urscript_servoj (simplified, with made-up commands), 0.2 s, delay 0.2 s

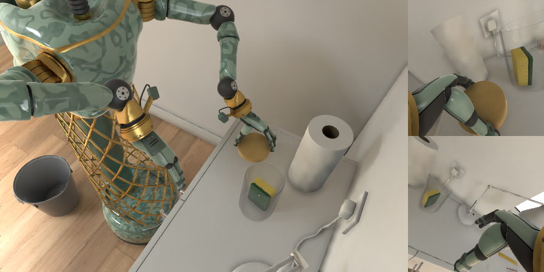R joints 146 41 44 128 80 63 -85, 397 -169 264, 0 0 -100, 97 -24 0, 80, tips 13 -7 104, 18 86 105, 3 86 105. L joints 77 37 73 94 29 52 -65, 497 116 75, 15 -31 -94, -93 -36 -2, 81, tips 13 14 101, 18 -93 102, 3 -91 104. Torso joints 737. Camera 640 -409 848, -31 50 -81, 85 52 0
right: servoj([2.5429, 0.7193, 0.7621, 2.2322, 1.3918, 1.1061, -1.4761])
right: rq_move(0)
right: set_thumb([0.013, -0.007, 0.104])
right: set_index([0.018, 0.086, 0.105])
right: set_middle([0.003, 0.086, 0.105])
left: servoj([1.3497, 0.6388, 1.2692, 1.6392, 0.5124, 0.9095, -1.1293])
left: rq_move(0)
left: set_thumb([0.013, 0.014, 0.101])
left: set_index([0.018, -0.093, 0.102])
left: set_middle([0.003, -0.091, 0.104])
set_torso([0.737])

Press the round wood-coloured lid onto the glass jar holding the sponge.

right: set_middle([0.004, 0.086, 0.105])
left: servoj([1.6158, 0.6004, 1.3010, 1.6932, 0.8318, 1.0143, -1.2907])
left: rq_move(4)
left: set_thumb([0.013, -0.005, 0.105])
left: set_index([0.017, -0.078, 0.106])
left: set_middle([0.003, -0.082, 0.105])
